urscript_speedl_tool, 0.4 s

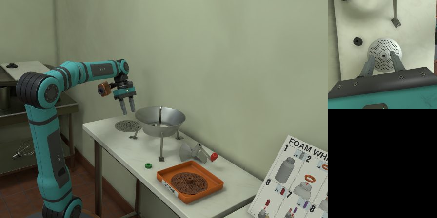R -131 639 1531, 29 92 -27, -68 0 -73, 45. Camera 725, 3 37 93, 100 -7 0

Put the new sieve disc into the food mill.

speedl(in_tool([-0.022, -0.001, 0.038, 0.02, 0.02, -0.01]), a=5)
rq_move(151)
